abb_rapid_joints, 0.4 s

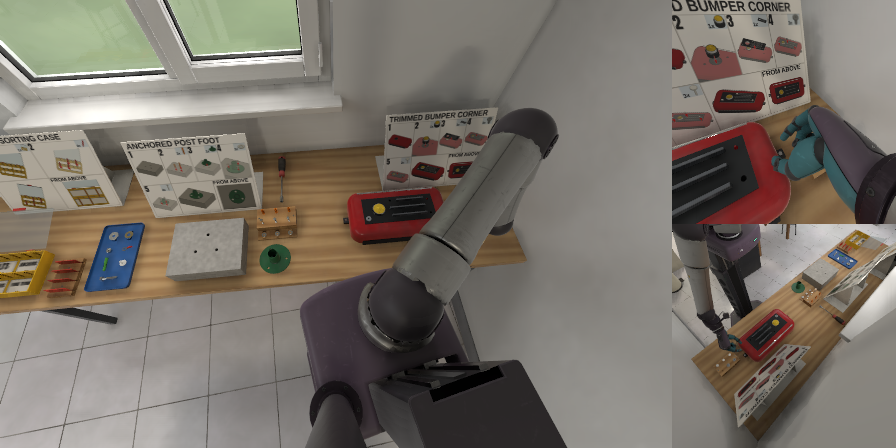R joints 55 73 -16 91 -58 -49 76, 389 -428 112, 44 30 -85, 57 -82 0, 16, tips 15 25 124, 15 69 125, 6 44 74, -10 40 66, -22 39 59. Torso joints 850. Base. Camera 3 133 956, 45 -13 -88, -28 -96 0
MoveAbsJ [55.4,73.4,-15.9,91.2,-57.8,-48.7,75.7], vmax, fine, tool0;
g_MoveTo 15.8;
Set_thumb [14.7,25.2,124.1];
Set_index [15.4,68.5,125.4];
Set_middle [6.5,43.5,73.9];
Set_ring [-9.7,39.9,65.9];
Set_little [-21.6,39.4,59.4];
Set_torso [849.5];
Set_base [0.0,0.0,0.0];

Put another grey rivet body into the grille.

MoveAbsJ [61.8,81.7,-18.6,70.5,-69.5,-47.0,92.2], vmax, fine, tool0;
g_MoveTo 16.0;
Set_thumb [14.9,25.4,124.1];
Set_index [14.5,67.6,125.3];
Set_middle [6.4,43.6,73.5];
Set_ring [-9.8,39.8,65.9];
Set_little [-21.3,39.5,58.9];
